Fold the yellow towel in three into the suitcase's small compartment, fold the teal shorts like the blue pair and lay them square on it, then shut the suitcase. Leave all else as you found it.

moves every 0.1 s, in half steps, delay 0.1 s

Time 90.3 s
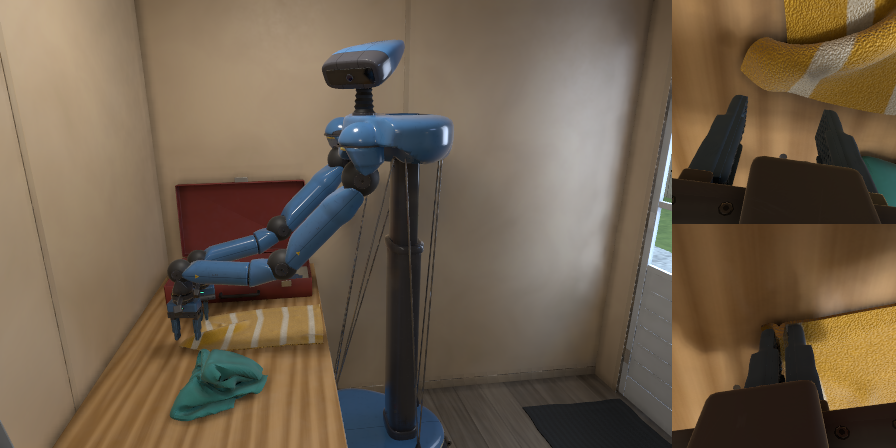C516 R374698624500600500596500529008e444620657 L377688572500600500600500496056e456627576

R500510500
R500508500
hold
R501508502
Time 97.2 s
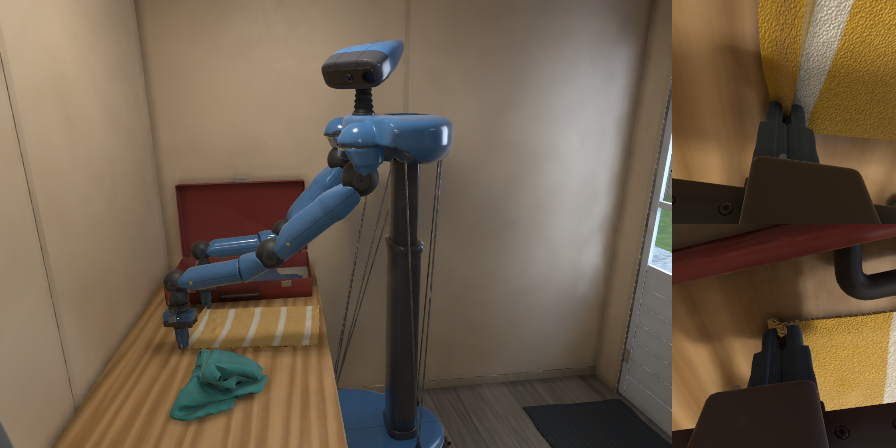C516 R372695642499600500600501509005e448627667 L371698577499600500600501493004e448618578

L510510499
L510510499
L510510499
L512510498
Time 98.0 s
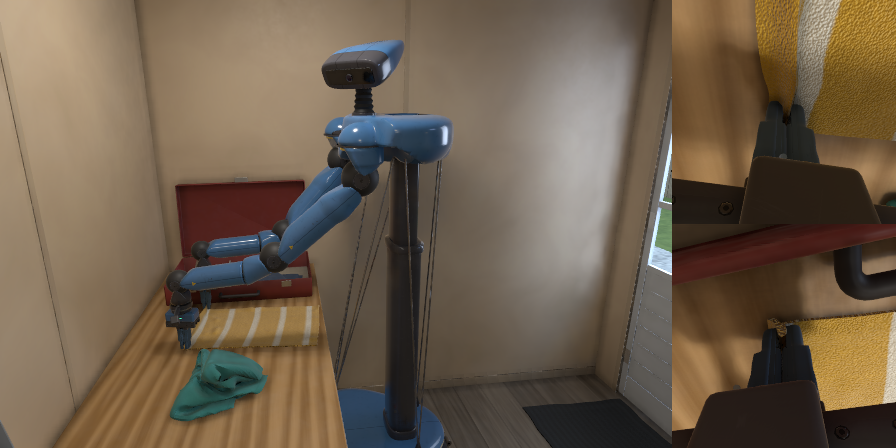C516 R372695642499600500600501509005e448627667 L373698576499600500600501493004e451622578

L512512498
L510512499
L512510498
L513510500
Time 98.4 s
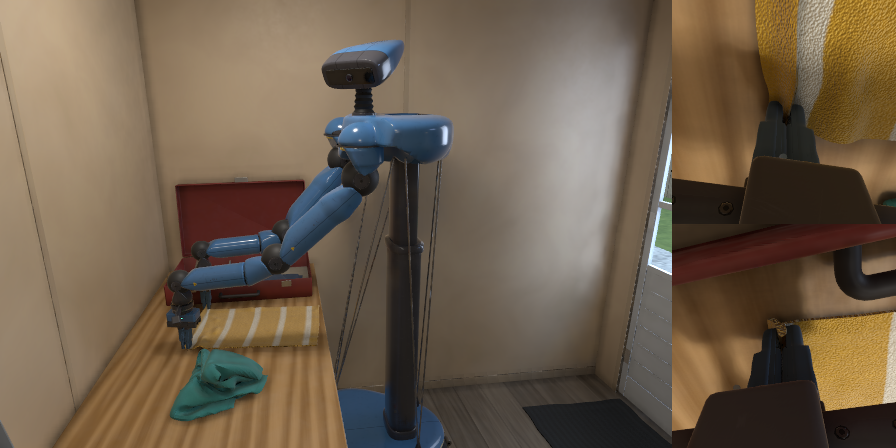C516 R372695642499600500600501509005e448627667 L374698576499600500600501493004e453623578

L511512501
L510510499
L512510498
L512512498
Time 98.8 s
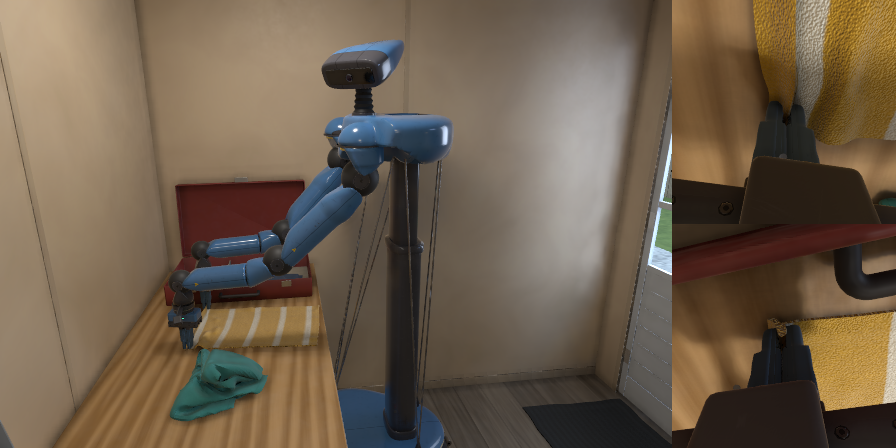C516 R372695642499600500600501509005e448627667 L375698576499600500600501493004e454625578

L513512500
L513510500
L512510498
hold
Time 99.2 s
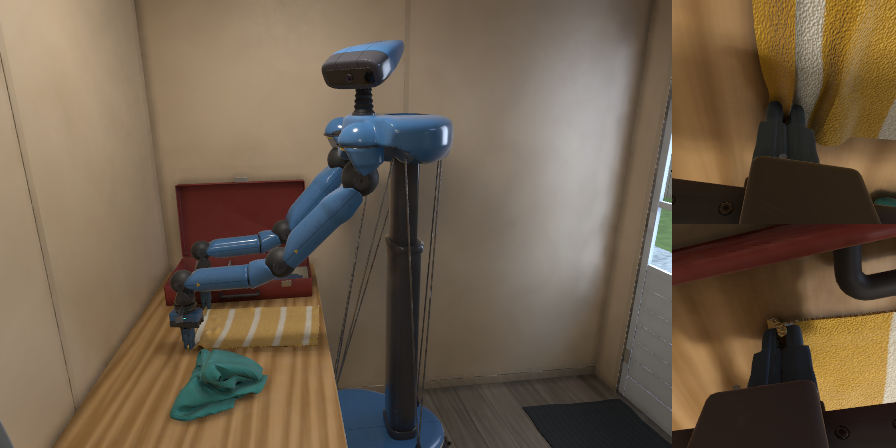C516 R372695642499600500600501509005e448627667 L376698576499600500600501493004e456626578

hold
L506510500
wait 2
R502496499 L506506500500498500500
R503490497501502502500 L508500498500496500500
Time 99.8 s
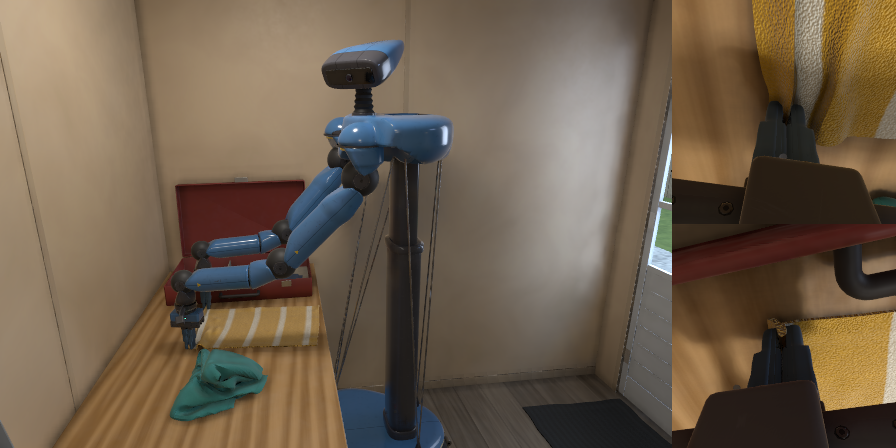C516 R372695642499600500600501509005e448627667 L376698576499600500600501493004e456627578

R505486496 L508490498500494500500
R507482496499502503500 L508482498500494500500
R511476496499504504500 L510474499499492503500
R515472495499504504500 L512468498499490504500
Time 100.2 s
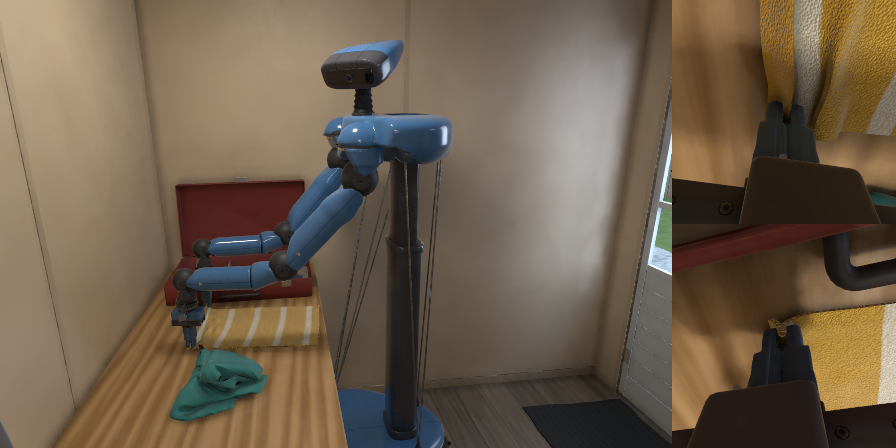C516 R373691641497600499600503507005e451630667 L378696576499600500600501497004e459629578

R520472496500504506500 L514466498499488504500
R522472497499502509500 L516468497500490506500
R524472496499500511500 L520470498499494509500
R527474498499500511500 L523470499499498509500
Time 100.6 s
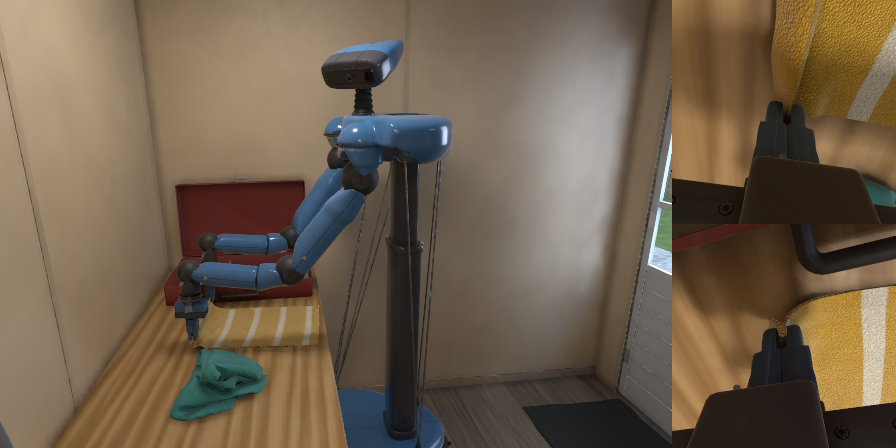C516 R378685640491600499599509505005e459636668 L381688575494600499600506505004e466634578

R529476499499500509500 L527472499499500511500
R531478498499500509500 L529474499499500511500
R531482498499500511500 L533478498499498511500
R531488498499500511500 L534482500497498511500
